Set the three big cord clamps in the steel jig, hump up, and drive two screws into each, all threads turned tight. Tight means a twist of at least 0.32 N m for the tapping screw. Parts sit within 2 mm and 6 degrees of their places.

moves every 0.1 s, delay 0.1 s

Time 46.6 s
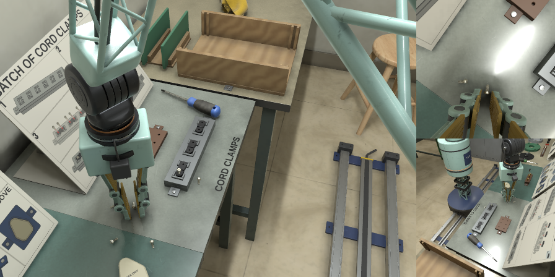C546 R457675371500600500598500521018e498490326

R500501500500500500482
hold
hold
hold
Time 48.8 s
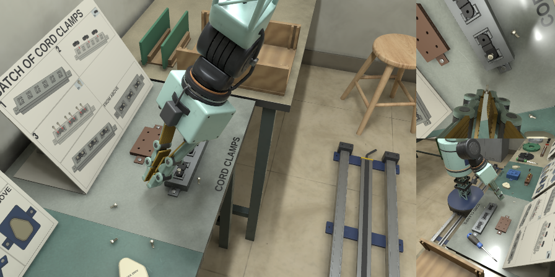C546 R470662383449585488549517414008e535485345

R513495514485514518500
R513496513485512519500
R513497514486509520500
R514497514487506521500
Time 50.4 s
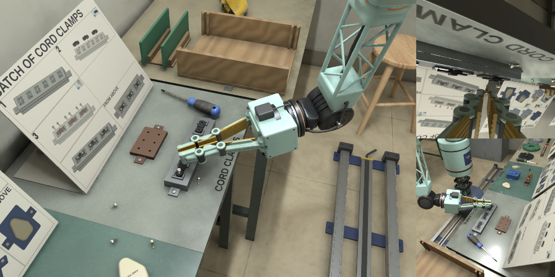C546 R487664400405521478522498403008e571534383

R499507502
R500507502
R500505500
R500504500
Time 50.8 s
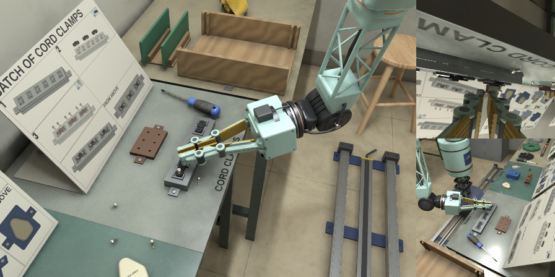C546 R486667401405521477523498403008e570537384

R500503500
R500502500
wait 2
R500501500500500500510
hold
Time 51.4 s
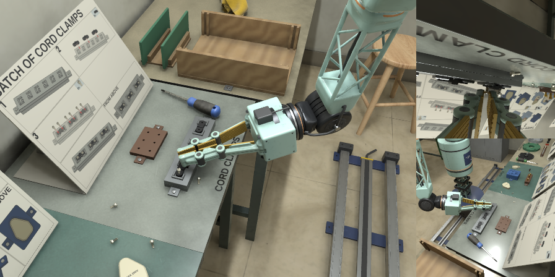C546 R486668401405521478522499403008e570537384

hold
hold
hold
hold
R500495500
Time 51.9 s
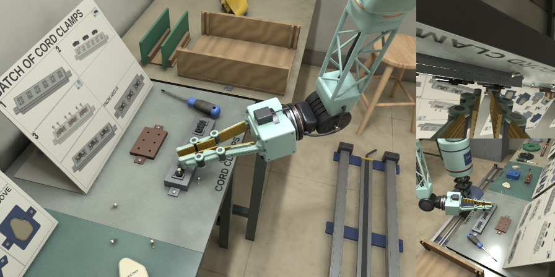C546 R486668401405521478522499403018e570538384

R499490499501500499500
R494487495506499495500
R488488491512497491500
R484490488517495488500
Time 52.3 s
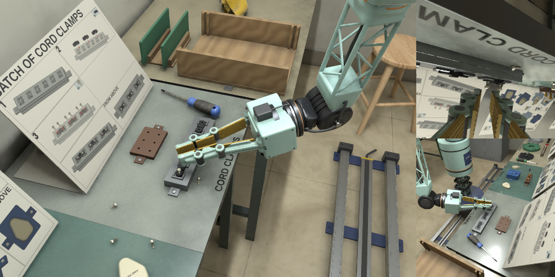C546 R485665400405524478523502403018e569532382

R483494488520493485500
R482496488521491484500
R482497489522489484500
R484499489522487484500
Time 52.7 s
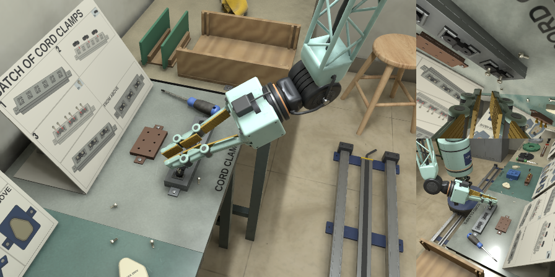C546 R477661394416551481537526411018e555506367

R484499489523486485500
R486499490523483486500
R486499491523480486500
R487500492523477487500
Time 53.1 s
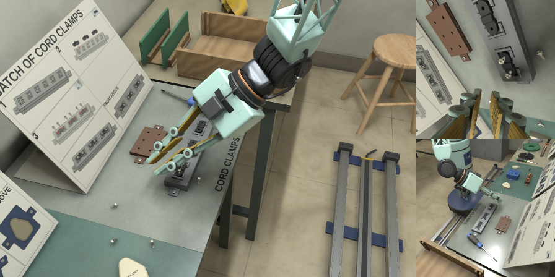C546 R470661390433572484562544435018e542492353

R487500492523474489500
R488501493523471490500
R488501493522469491500
R489501493521466492500
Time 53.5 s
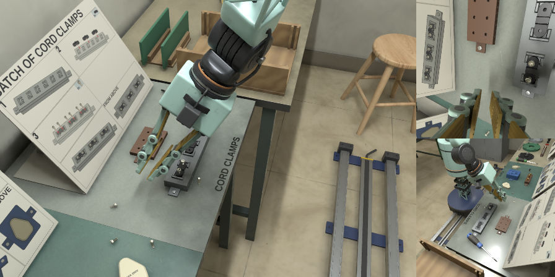C546 R465661387451586488587547484018e530485343

R490501493520464492500
R491502493518463493500
R491503494517463493500
R491503494516462493500
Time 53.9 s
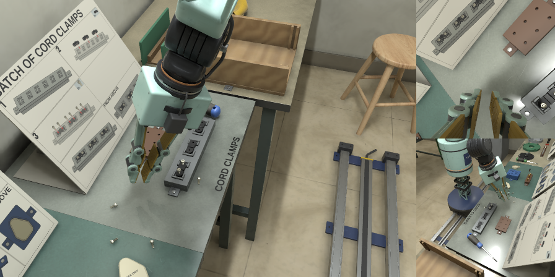C546 R461662384466594492582534545018e521483336

R490502493514460494500
R491503494513459493500
R491504494512459493500
R490504493510459493500
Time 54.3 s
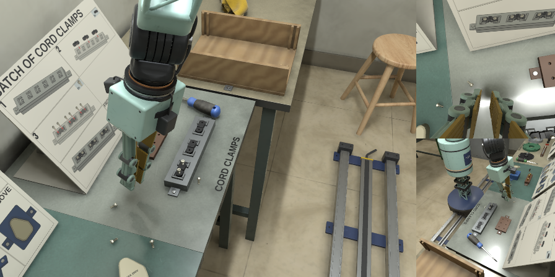C546 R456663382479598495540513591018e512483330

R491505493508460492500
R489506493507460491500
R488506492506461491500
R490508494504470493500
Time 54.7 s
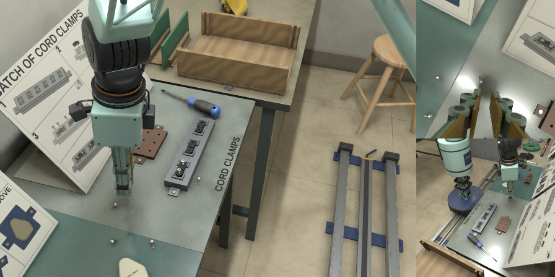C546 R452665379491600497487502599018e505486327

R494509495503480495500
R497506498501490497500
hold
hold
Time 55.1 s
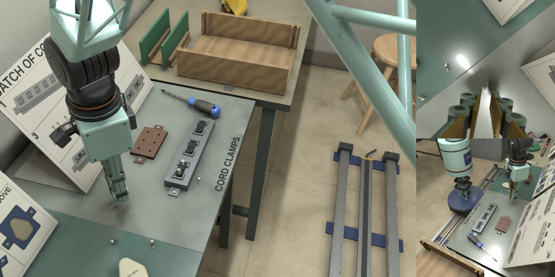C546 R449668377500600500454500589018e498489325

hold
R500507500501500501500
R500514500
R499516500500499500500
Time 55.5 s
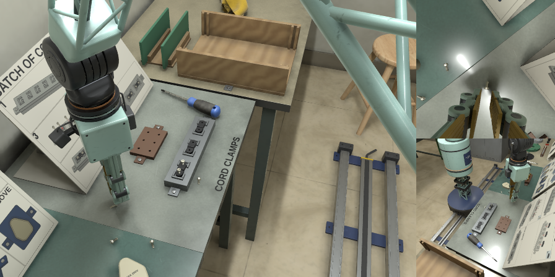C546 R449670377500600500454499589018e497491325

R500513500
R500510500
R500507500
hold
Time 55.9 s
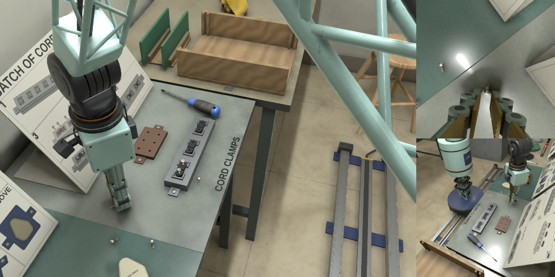C546 R449675377500600500454500589018e495494327

hold
R500501500500500500491
R500501500500500500491
R500501500500500500491
hold
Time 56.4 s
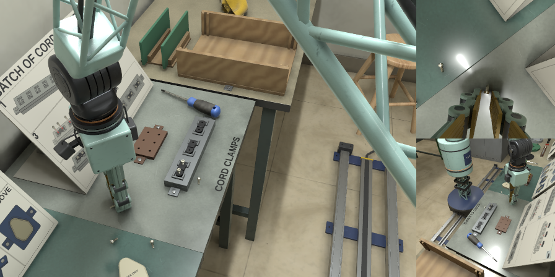C546 R449676377500600500454500589009e495494327

R500501500500500500491
hold
hold
hold
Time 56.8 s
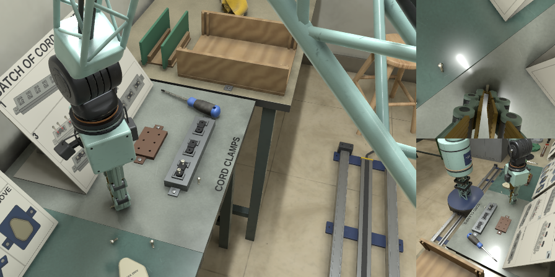C546 R449676377500600500454500589008e495494327

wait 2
R500498500
R501494500500502500500
R504486503499512503500
R507481507498523505500
R510482510496532507500
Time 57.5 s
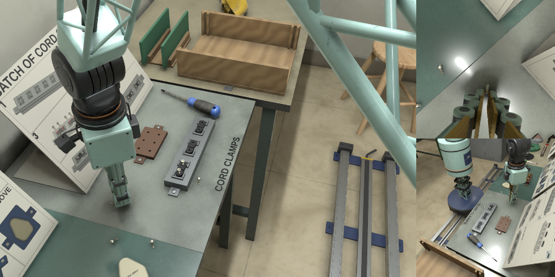C546 R451670378496600500471499596008e500490327

R512488510494538508500
R513491510493541509500
R511492510492542508500
R510494509490542507500
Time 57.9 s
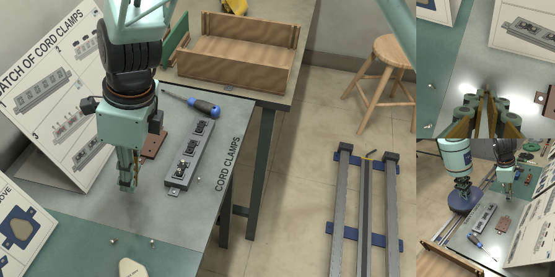C546 R456666382483598497531508595008e510485331

R510495509488541507500
R510495508487540507500
R510496508486540507500
R510496508485539507500
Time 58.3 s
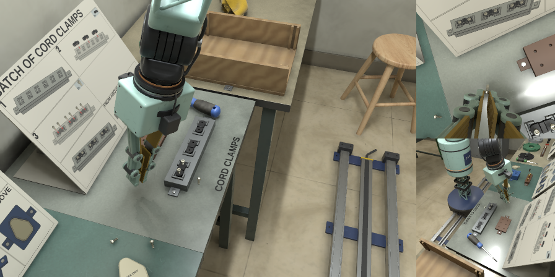C546 R460664386472596494575526561008e517485335

R510496509484538507500
R511497509482537507500
R511497509480535508500
R512497510479533509500
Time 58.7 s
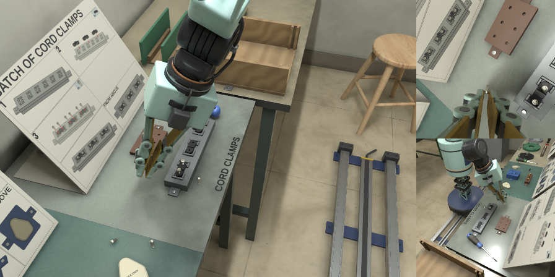C546 R464662389458590491590543502008e527485341

R512498511479531509500
R513498511478528510500
R514499512477525511500
R515498513477522513500
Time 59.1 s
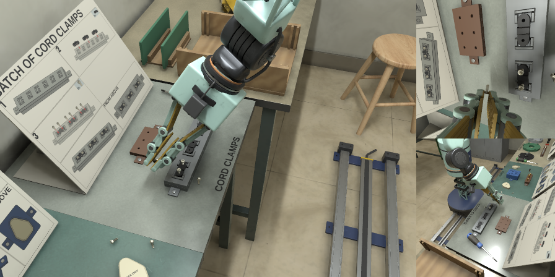C546 R471661395439578486569544442008e542492353

R515499513477520514500
R517500514478517515500
R518501515478514516500
R518501515478511516500
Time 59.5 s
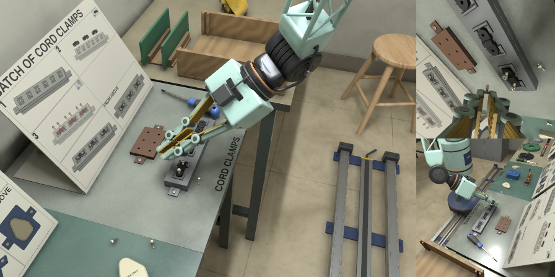C546 R478661401421558482541530414008e556505367

R519502516479509517500
R520504517479508517500
R521506518480507517500
R517508515484505514500
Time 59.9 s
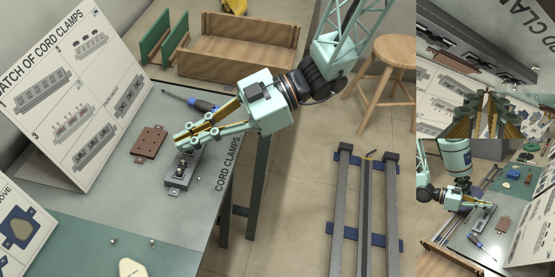C546 R487662409408532478525508404008e570526380

R512509510489503510500
R505507504495502505500
R502503501499501502500
hold
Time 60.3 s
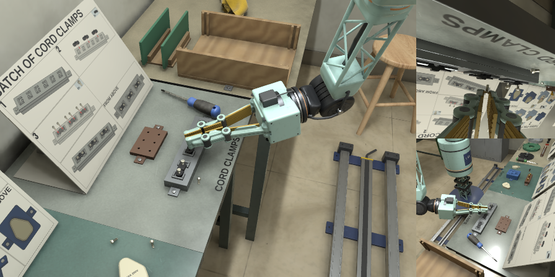C546 R490664412405521478522500402008e574537384

hold
R499504500504499500500
R499507500506499501500
R500507500504500501500
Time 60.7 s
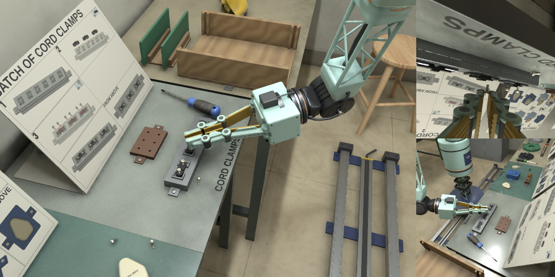C546 R490666412405521479523505403008e574539384

R500505500
R500503500
R500503500
R500502500
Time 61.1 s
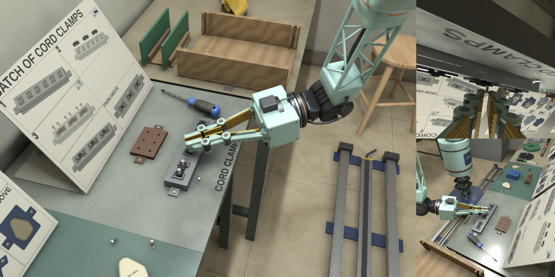C546 R490667412404521479522506403008e574540385

hold
hold
R500501500500500500510
hold
hold
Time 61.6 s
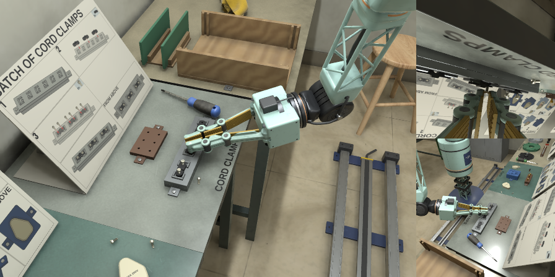C546 R490668412404521479522506403008e574540385

hold
hold
hold
R500495500
R499489499502500499500
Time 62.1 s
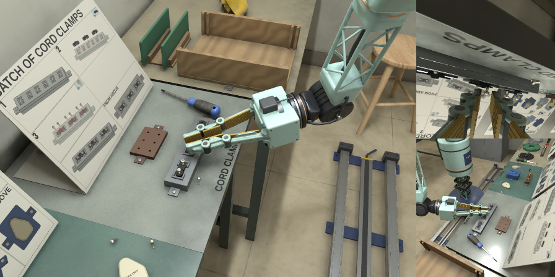C546 R490668412405521479522506403018e574540385

R497483492508498497500
R495481483515496494500
R492485475521494490500
R491490472525491487500
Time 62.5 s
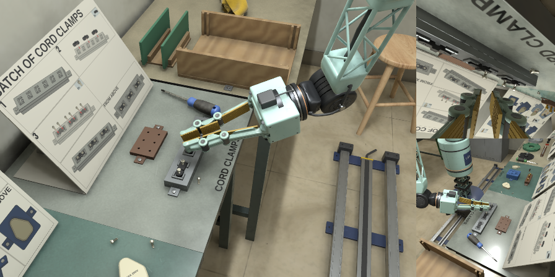C546 R488660405407533481528524407018e570522378

R490494472526489486500
R491497474525487485500
R491498475525485485500
R491499476525483485500
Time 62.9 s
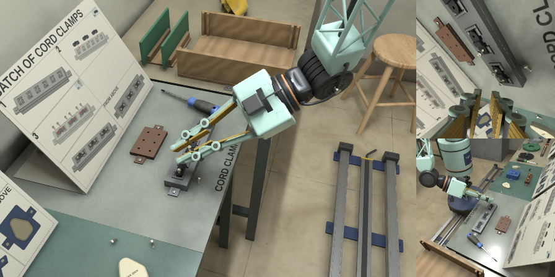C546 R484658394419557484549550429018e560500364

R491500477524481485500
R491500479524479486500
R492501481524476487500
R492501481524473488500
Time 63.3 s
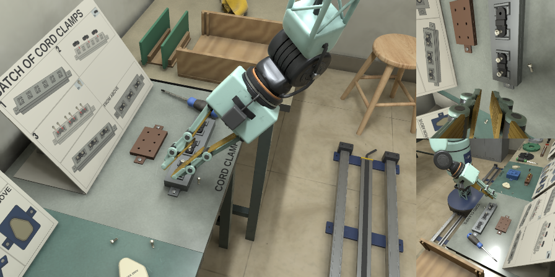C546 R480659384437576487576558469018e548486350

R492502482523470489500
R493502483522468490500
R493502485522466491500
R494502486521464492500
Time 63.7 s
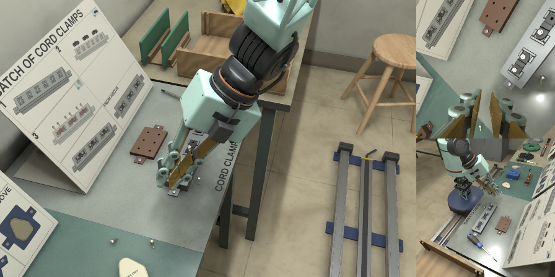C546 R477659377454588490584547528018e537478339

R494503487519463493500
R495503488518461494500
R495503488517460495500
R496503488516459495500
